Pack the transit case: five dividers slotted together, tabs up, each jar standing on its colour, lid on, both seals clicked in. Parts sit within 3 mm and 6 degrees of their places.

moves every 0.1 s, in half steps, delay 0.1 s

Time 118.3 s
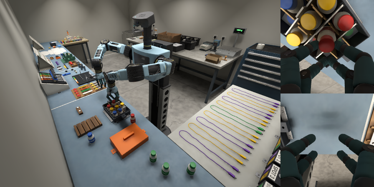C535 R403656509500600500438500579041t519471631i519529631m481528631r481472631e410584583 L438667465500600500401500512023t519518631i519479631m481496631r481507631e489583416

L502528499
L504516499
hold
L504502501
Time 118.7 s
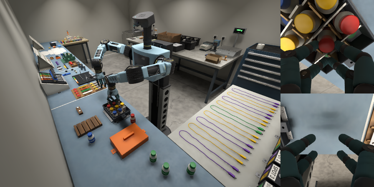C535 R403656509500600500438500579041t519471631i519529631m481528631r481472631e410584583 L438671465500600500401500512023t519518631i519479631m481496631r481507631e488585417

L502500501
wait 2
Lt500493498i500513496m500512494r500489495
L502498499t500498499i500504499m500504498r500496498
Lt500501500i500499500m500499500r500501500
L502496499t500503500i500497500m500497500r500503500
L504490501t500505500i500495500m500495500r500505500
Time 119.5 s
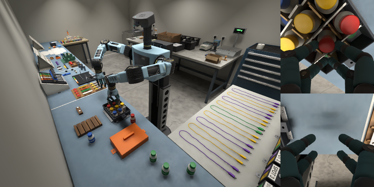C535 R403656509500600500438500579041t519471631i519529631m481528631r481472631e410584583 L437671465500600500401500512026t519520631i519478631m481495631r481509631e488585417

L504484501t500514500i500486500m500477500r500519500
L504468499t500509500i500490500r500518500e504478499
L506454495t500503500i500497500r500514500
L520448483i500503500
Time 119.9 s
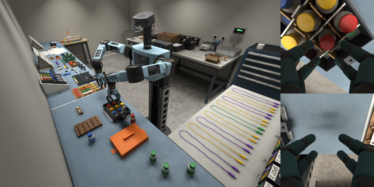C535 R403656509500600500438500579041t519471631i519529631m481528631r481472631e410584583 L438667465500600500401500512047t519531631i519467631m481474631r481526631e489582416

L539452468
L567466445
L590480425m500499500
L607490411
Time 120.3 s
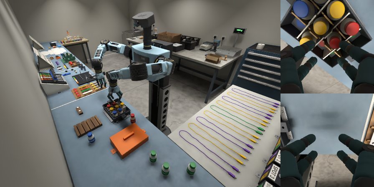C535 R403656509500600500438501579041t519471631i519529631m481528631r481472631e410584583 L444661460499600500401499512043t519529631i519470631m481472631r481529631e494578412

L615496404
L619500400
L618502402e636494437
L612508407e634500451
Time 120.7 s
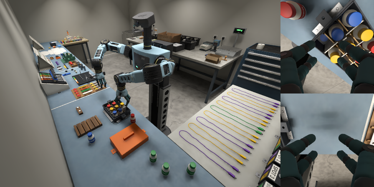C535 R403656509500600500438501579041t519471631i519529631m481528631r481472631e410584583 L464660442499600500401499512043t519529631i519471631m481471631r481529631e518575396

L602516419e627512462
L580526439e598526474
L554532460e564538482
L530526478e535532490
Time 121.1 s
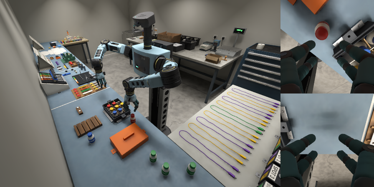C535 R404656509500600500438500579041t519471631i519529631m481528631r481472631e410584583 L477663432499600500401499512043t519529631i519471631m481471631r481529631e533577391

hold
hold
hold
hold
L499518502t500495500i500505500m500505500r500495500
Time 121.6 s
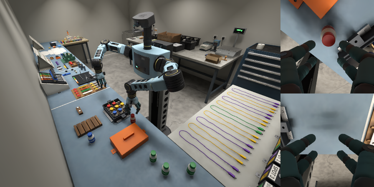C535 R403656509500600500438500579041t519471631i519529631m481528631r481472631e410584583 L479666430500600500401500512043t519529631i519471631m481471631r481529631e538581390

L497534503501500498500
L497538503t500495500i500505500m500505500r500495500
L498532501t500495500i500505500m500505500r500495500
L499520502t500495500i500505500m500505500r500495500
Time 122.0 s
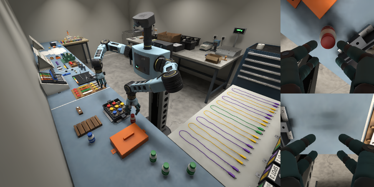C535 R403656509500600500438500579041t519471631i519529631m481528631r481472631e410584583 L478670430501600500401501512032t519524631i519475631m481476631r481524631e534583390

Lt500495500i500505500m500505500r500495500
L502504501t500495500i500505500m500505500r500495500
Lt500501500i500501500m500505500r500495500
Lt500501500m500505500r500495500
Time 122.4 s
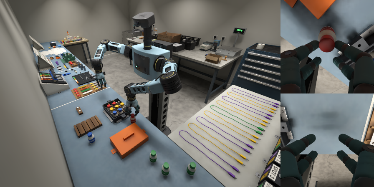C535 R403656509500600500438500579041t519471631i519529631m481528631r481472631e410584583 L478672430501600500401501512025t519520632i519479632m481482631r481518631e534583390

Lm500505500r500495500
Lm500505500r500495500
Lm500505500r500495500
Lm500505500r500495500
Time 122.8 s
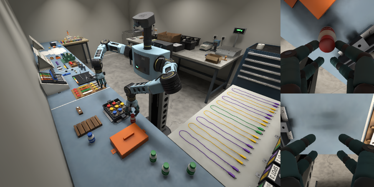C535 R403656509500600500438500579041t519471631i519529631m481528631r481472631e410584583 L478672430501600500401501512027t519521632i519478632m481487631r481513631e534583390

Lm500505500r500495500
Lm500505500r500495500
Lt500497499i500504499m500502499r500498499
Lt500493498i500510497m500507496r500493496
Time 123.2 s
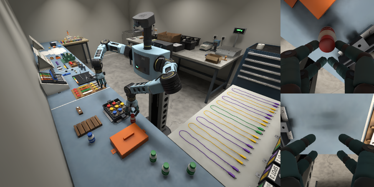C535 R403656509500600500438500579041t519471631i519529631m481528631r481472631e410584583 L478672430501600500401501512027t519521632i519478632m481493631r481507631e534583390

Lt500489496i500516494m500513493r500487493
Lt500488496i500518493m500514492r500486492
hold
Lm500513493
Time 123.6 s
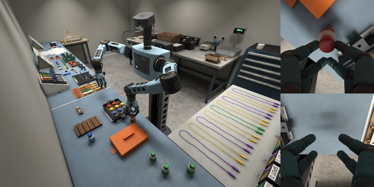C535 R403656509500600500438500579041t519471631i519529631m481528631r481472631e410584583 L478672430501600500401501512023t519519631i519480631m481494630r481505630e534583390

hold
L502488501
L502470501
L502440501
L501408502
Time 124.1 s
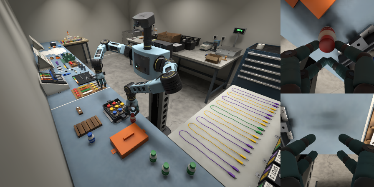C535 R403656509500600500438500579041t519471631i519529631m481528631r481472631e410584583 L478670430500600500401500512023t519519631i519480631m481494630r481505630e534583390

L494390513e517452507
L483388528
L465406552
L446432580
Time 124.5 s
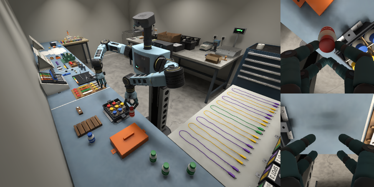C535 R404656509500600500438500579041t519471631i519529631m481528631r481472631e410584583 L477653432500600500401500512023t519519631i519480631m481494630r481505630e538576391

L429460602500500500500
L417480619e358472555
L411492627e351484569
L409498633e355490583
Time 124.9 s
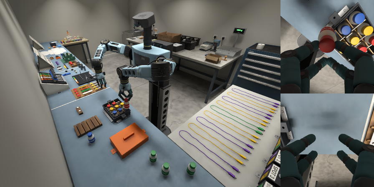C535 R403656509500600500438500579041t519471631i519529631m481528631r481472631e410584583 L463646450501600499401501512023t519519631i519480631m481494630r481505630e515569399

L415502627
L426506611
L444512585
L464520556
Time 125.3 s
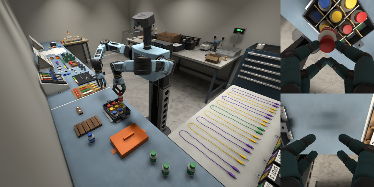C535 R403656509500600500438500579041t519471631i519529631m481528631r481472631e410584583 L451647467501600499401501512023t519519631i519480631m481494630r481505630e499569410

L482522530
L495516511
hold
hold
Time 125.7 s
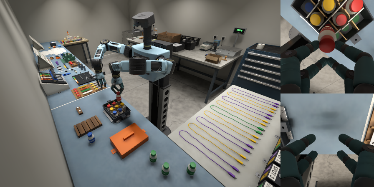C535 R403656509500600500438500579041t519471631i519529631m481528631r481472631e410584583 L448650473501600500401501512023t519519631i519480631m481494630r481505630e493572415

hold
L500508500499500502500
L499518502
L500536500
L502550501
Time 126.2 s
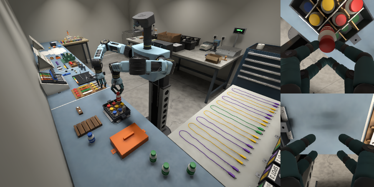C535 R403656509500600500438500579041t519471631i519529631m481528631r481472631e410584583 L447651473500600500401500512023t519519631i519480631m481494630r481505630e492572416

L504560499
L502562501
L502564499
L502562501
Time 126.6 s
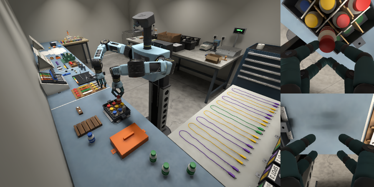C535 R403656509500600500438500579041t519471631i519529631m481528631r481472631e410584583 L447661473500600500401500512023t519519631i519480631m481494630r481505630e490578417

L504554499
L504540499
L504526499
L502516499
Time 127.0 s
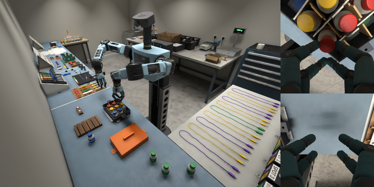C535 R403656509500600500438500579041t519471631i519529631m481528631r481472631e410584583 L447669473500600500401500512023t519519631i519480631m481494630r481505630e488581417

hold
hold
hold
Lt500492497i500513495m500510495r500490495
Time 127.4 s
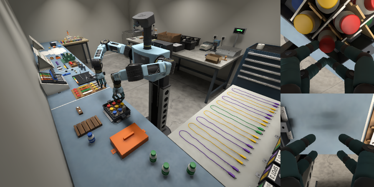C535 R403656509500600500438500579041t519471631i519529631m481528631r481472631e410584583 L447671473500600500401500512025t519520631i519479631m481494630r481506630e488582418

L502498501t500497500i500505499m500503499r500497499
Lt500501500i500499500m500499500r500501500
L502496501t500503500i500497500m500497500r500503500
L504492501t500505500i500495500m500495500r500505500
L504484499t500513500i500487500m500480501r500520501
L505466497t500508500i500491500m500481501r500519501
L507448492t500503500i500497500m500485500r500515500
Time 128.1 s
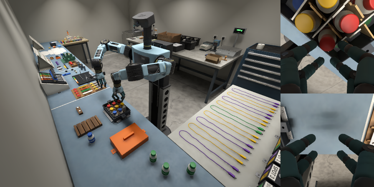C535 R403656509500600500438500579041t519471631i519529631m481528631r481472631e410584583 L447669473500600500401500512045t519530631i519469631m481479631r481521631e488581417

L518444468
L535450440i500502500
L555468402m500498500r500502500e581470429
L570484375e606476413
